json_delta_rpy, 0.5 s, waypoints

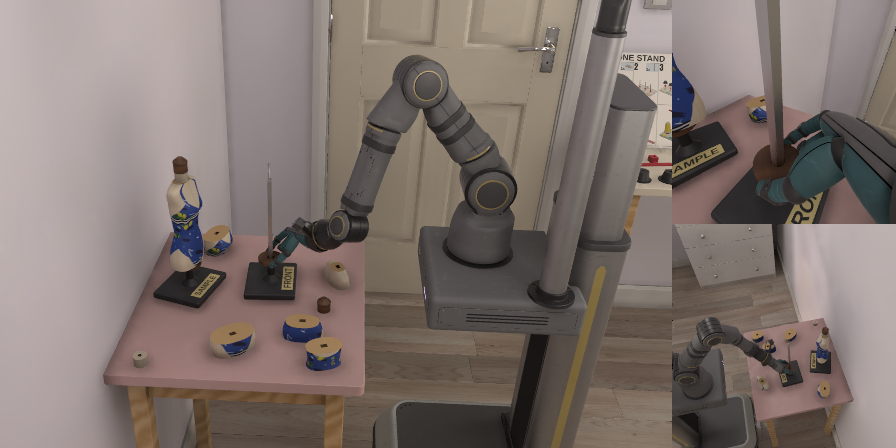R 500 13 811, 69 18 -70, 23 -97 -2, 30, tips 13 13 105, 13 74 106, 5 38 53. Base. Camera 343 1286 1627, 1 -87 -50, -100 -3 3

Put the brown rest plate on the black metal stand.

{"arm": {"position": {"x": 0.0, "y": -0.2, "z": 0.1}, "grip": 0.42, "thumb": {"thumb_x": 0.0, "thumb_y": -3.2, "thumb_z": 0.1}, "index": {"index_x": -0.2, "index_y": 3.3, "index_z": -0.2}, "middle": {"middle_x": 0.0, "middle_y": -0.7, "middle_z": 0.6}}, "base": {"forward": 0.2, "left": 0.1, "turn_left": 0.0}}
